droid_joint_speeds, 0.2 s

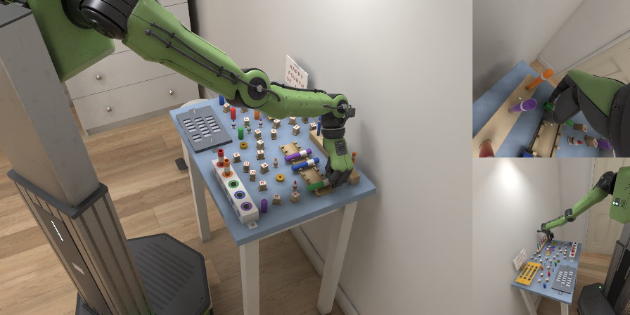R joints 31 31 29 -80 98, 401 -536 28, -7 21 -97, -54 -83 -14, 14, tips 15 27 124, 15 67 126, 6 43 74, -10 40 66. Torso joints 837. Base. Camera -436 -815 927, 58 44 -69, 57 -82 -4

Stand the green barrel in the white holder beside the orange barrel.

[0.00, 0.00, -0.03, 0.06, -0.03, 0.93, 0.000, 0.011, 0.000, 0.003, -0.013, 0.001, 0.000, 0.000, 0.000, 0.000, 0.000, 0.000, 0.000, 0.000, 0.000, 0.00]
